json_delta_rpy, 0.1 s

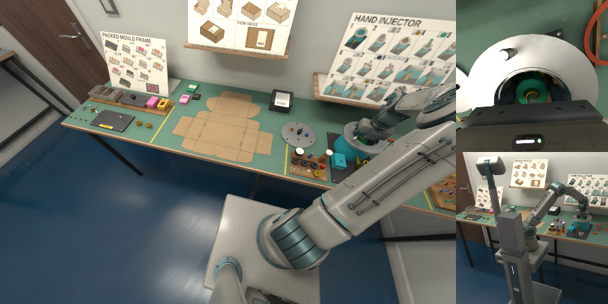R 551 -309 53, 2 0 -100, -18 -98 0, 60. Base. Camera -10 168 635, 51 14 -85, 26 -97 0

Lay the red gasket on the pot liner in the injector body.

{"arm": {"position": {"x": 0.0, "y": -0.1, "z": 14.7}}}
